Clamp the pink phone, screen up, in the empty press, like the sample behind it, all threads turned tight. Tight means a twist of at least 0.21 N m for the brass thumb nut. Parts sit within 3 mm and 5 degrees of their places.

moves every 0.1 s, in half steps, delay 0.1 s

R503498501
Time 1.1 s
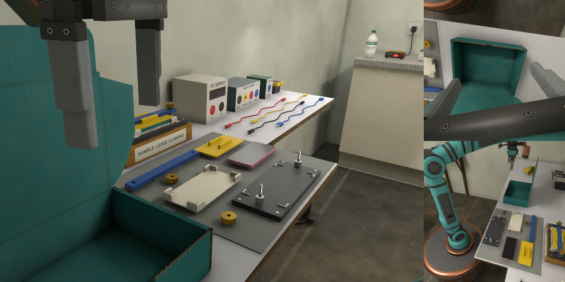C521 R479524323500600500477500403110

R512498513500498500500
R527498531500494500500
R548496558500490500500
R565496580500486500500
R576496596500484500500
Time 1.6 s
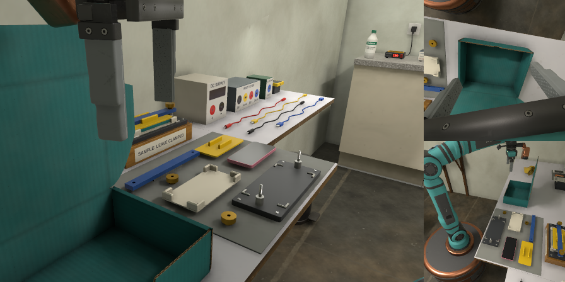C521 R486524332500600500482500402110

R580498601500482500500
R580498603501480502500
R580498603501480502500
R583498604500482500500
R583498604502482499500
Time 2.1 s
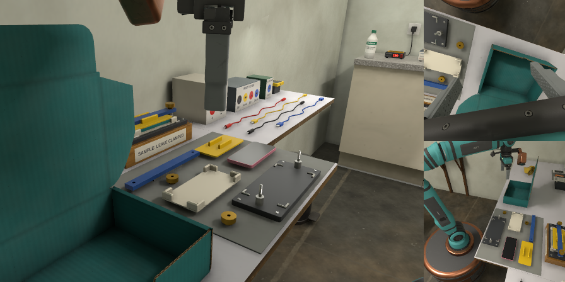C521 R504524355500600499497499400110

R577502606502478499500
R569508608502474499500
R554524611502468499500
R533540611502460499500
R505558610502452499500
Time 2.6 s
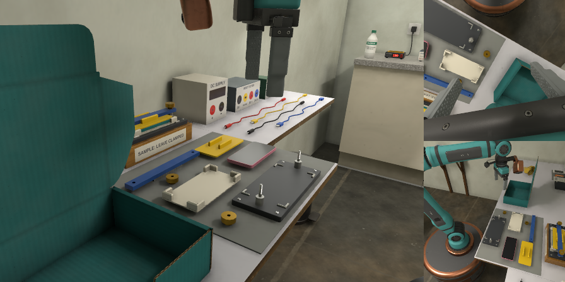C521 R519528379500600499519499402110

R482570602502448499500
R462580594502446499500
R452582588503444501500
R448586583503444501500
R450586581501446502500
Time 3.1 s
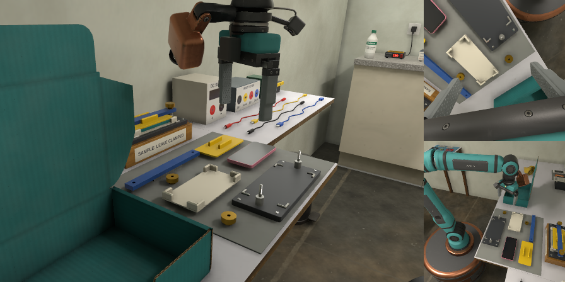C521 R511546400500600500558500419110

R454588573500452500500
R459592563500458500500
R467598550502466499500
R477602539503474501500
R486594523503482501500
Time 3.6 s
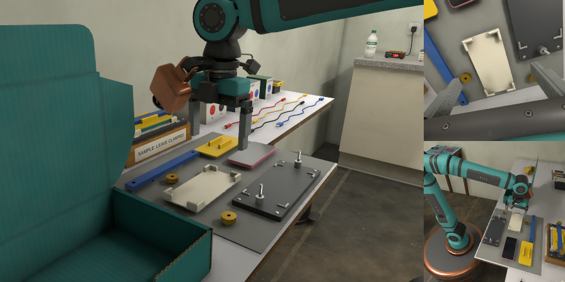C521 R502568414500600500581499441110

R493578513
R499550504
R502526499
hold
hold
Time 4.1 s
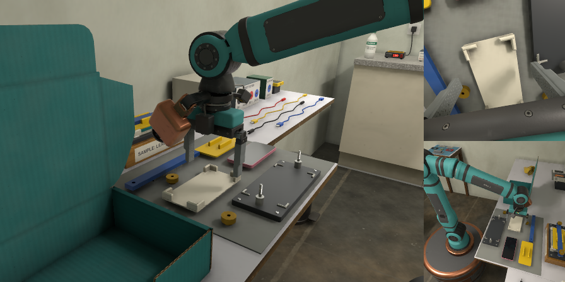C521 R502579416500600500583500444110

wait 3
R502496499
hold
R502496499
hold
hold
R501512497
R501526497
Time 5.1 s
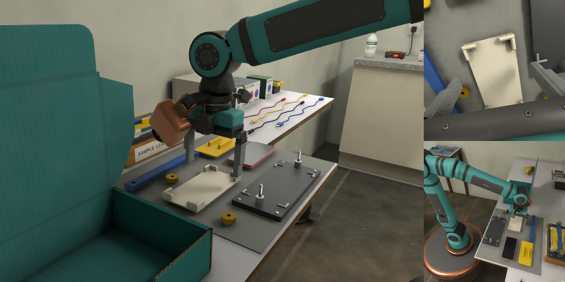C521 R502579416500600500583500444110

R499536498
R499536498
R502530499
R502522499
hold
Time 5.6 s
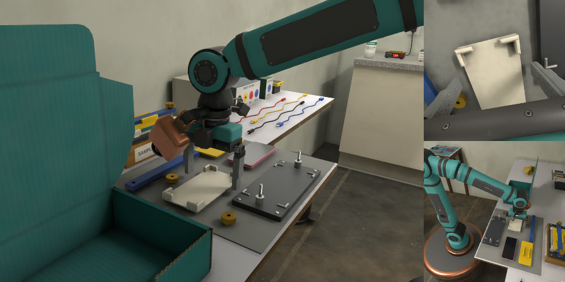C521 R501587415500600500583500444110

hold
R502498499
R502498499498500501468
hold
hold
hold
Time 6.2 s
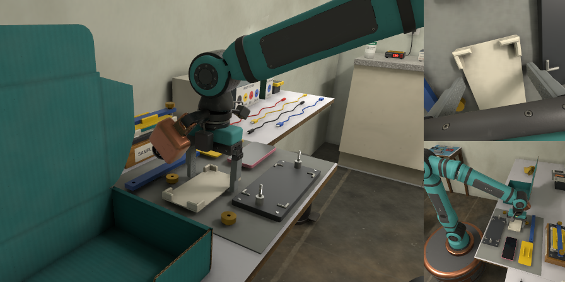C521 R501588415500600499583500444086

hold
hold
hold
R502498499500500500504
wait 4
R502478499
R504454499
R513428500
R528420502
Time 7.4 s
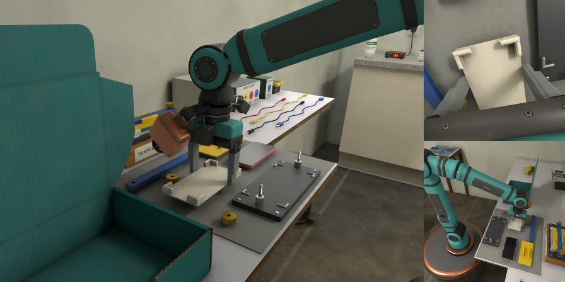C521 R502581415500600499583500444085

R559434509
R590460512
R612482515
R618492515
R619496517
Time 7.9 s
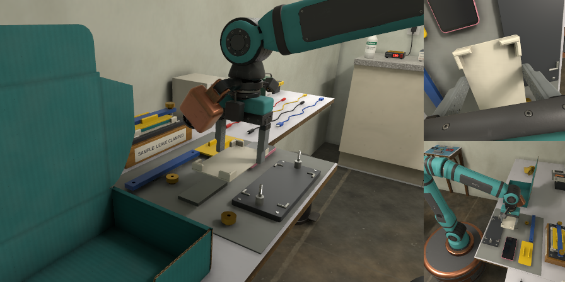C521 R521573418499600499583500444085

R616502516
R603518514
R581534512
R550546507
R526546504
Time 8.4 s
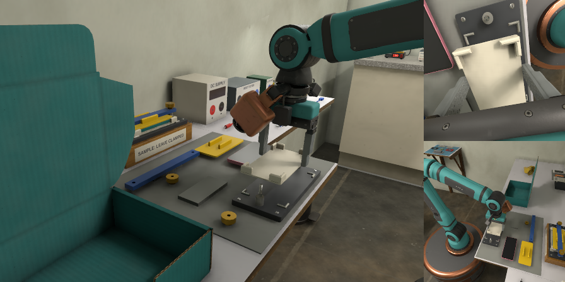C521 R542577421500600499583500444085

R509532501
hold
hold
hold
R501506497
R501514497
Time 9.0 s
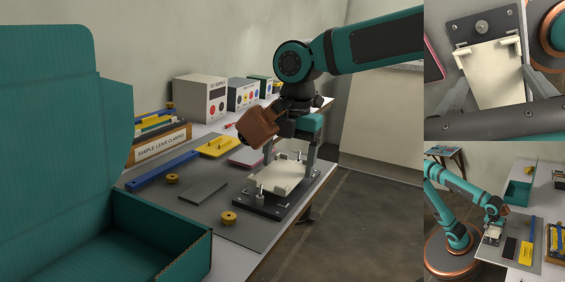C521 R542582421500600499583500444085

R501520497
R502518499
R502516499
R502512499
hold
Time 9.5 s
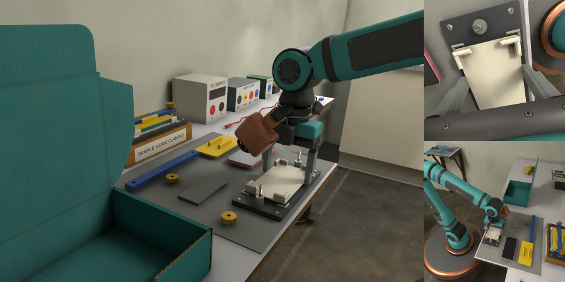C521 R543586421500600499583500444085

hold
hold
R502500499502500499514
hold
hold
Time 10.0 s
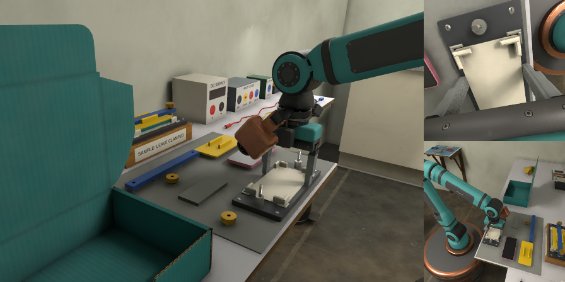C521 R543587421500600500583500444100

hold
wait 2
R502478499
R501456502
R494430514
R487424531500500500494
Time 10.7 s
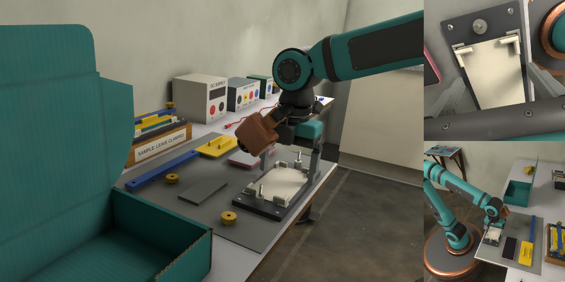C521 R542582421500600500583500444099

R475440560
R464466587
R455488604500498500500
R452498609
R455504604
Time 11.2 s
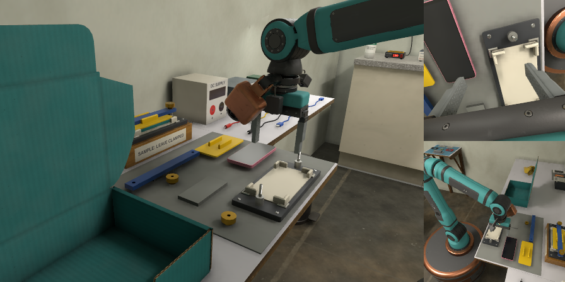C521 R535573438500600500583500444093

R459510597
R472524570
R485534538
R495528512
hold
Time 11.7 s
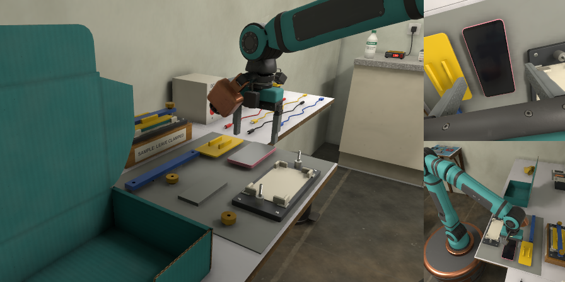C521 R528578454500600500583500445093

hold
hold
hold
hold
R501512497
R501526497
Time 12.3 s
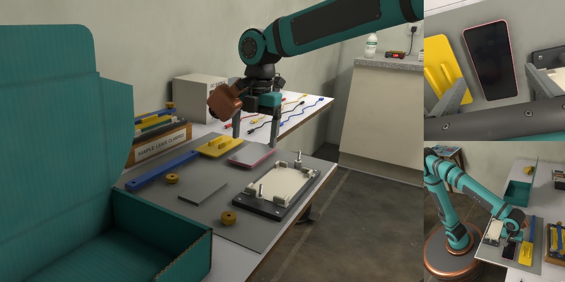C521 R528579455500600500583500445093

R501536497
R501536497
R501530497
R501522497
hold
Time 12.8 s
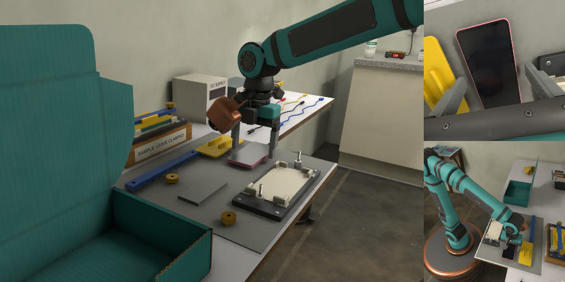C521 R528587454500600500583500445093

hold
hold
R502498499500500500470
hold
hold
hold
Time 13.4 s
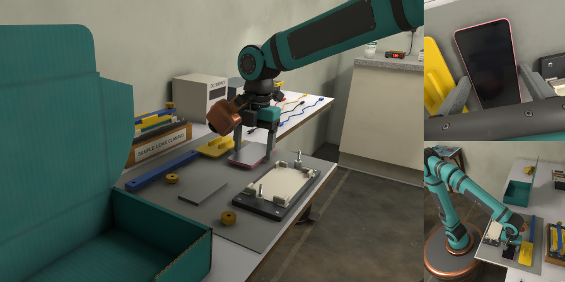C521 R528588454500600500583500445071

R499498498
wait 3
R501474497
R503448495
R508420479
R513414456
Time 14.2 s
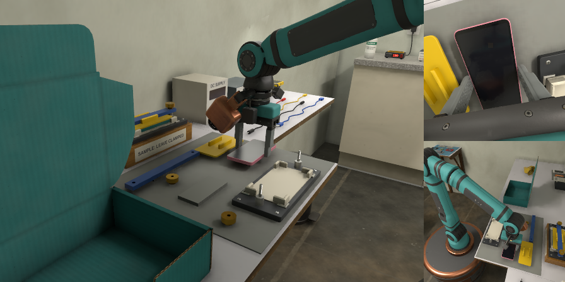C521 R528582454500600500583500445071

R523434419
R531464392
R536488375
R537498371498502501500
R535508378
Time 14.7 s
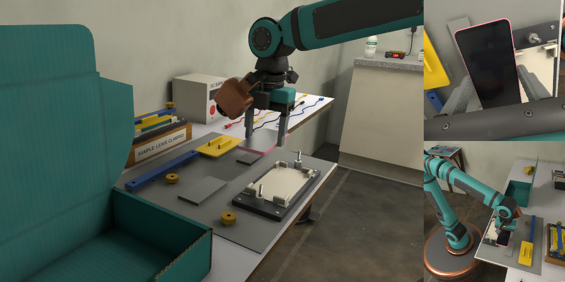C521 R533572434500600501583500445071

R532518389498502501500
R522534424
R513544456
R505536484
R503518495
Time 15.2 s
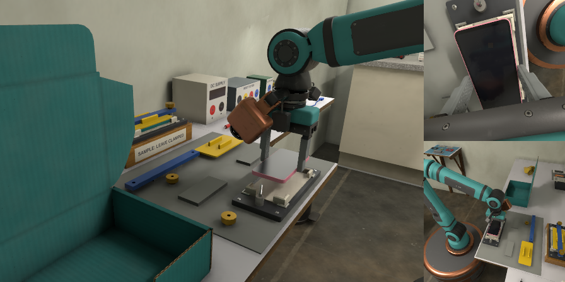C521 R538579415500600500583500444071

hold
hold
hold
R502506499
R502516499
R502522499
